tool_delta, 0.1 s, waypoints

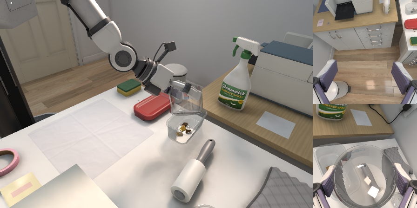R 109 317 480, 84 54 2, 35 -52 -78, 92. L -112 -5 1179, 67 65 -36, -64 25 -73, 96. Camera 483, 3 59 81, 100 -5 0

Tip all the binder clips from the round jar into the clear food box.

R489509488496497555494 L500500500500500500500
